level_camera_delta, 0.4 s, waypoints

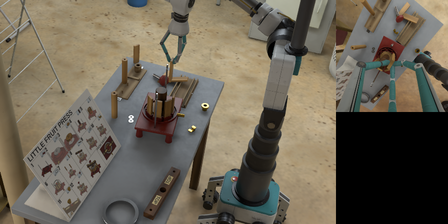R 97 1071 1552, -6 100 2, 97 6 -25, 5, tips 0 -13 199, 5 5 198, -4 5 198. Base. Camera 1378, 5 66 75, 100 -7 0

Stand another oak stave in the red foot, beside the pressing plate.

R415513460500494501495t500510497i491493496m509492495 B500500500
